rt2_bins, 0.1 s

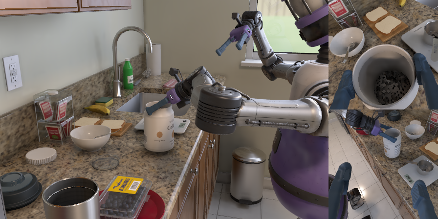R 367 -248 1257, 39 74 -54, 73 -61 -30, 100. L 581 45 1082, 76 -31 -58, -38 -93 0, 95. Camera 269 1133 1438, 25 -92 -31, -97 -26 -1

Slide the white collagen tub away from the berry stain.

0 128 128 128 128 128 128 0 128 128 129 128 128 128 37
